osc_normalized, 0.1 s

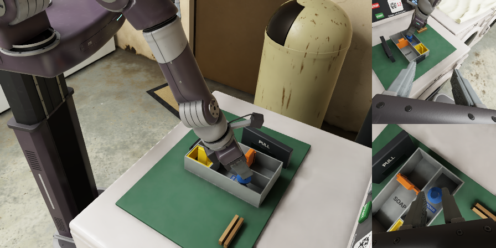R 562 -191 92, 44 25 -86, 49 -87 0, 30. L 291 54 306, 33 -73 -59, -92 -40 -3, 66. Camera 578 -749 680, -21 74 -64, 96 27 0

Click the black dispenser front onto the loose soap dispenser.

[-0.050, -0.042, 0.102, 0.000, 0.000, 0.000, -0.07, 0.123, -0.041, -0.070, 0.021, 0.028, 0.076, -0.40]
